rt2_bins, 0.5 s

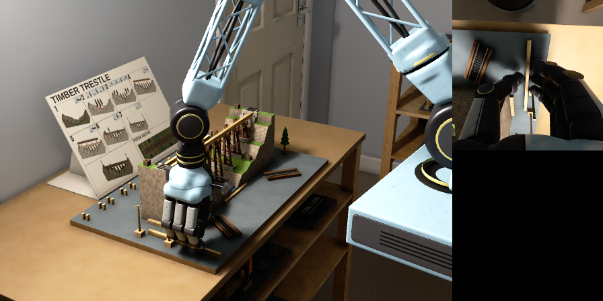R 545 235 58, -1 0 -100, -12 99 0, 13, tips 0 -20 176, 30 17 179, 0 17 178, -30 16 178. Base. Camera -278 1166 834, 56 -72 -42, -79 -61 -1

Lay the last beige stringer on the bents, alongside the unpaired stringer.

0 128 129 118 128 128 128 233 128 128 128 128 128 128 128 128 128 128 128 128 128 128 128
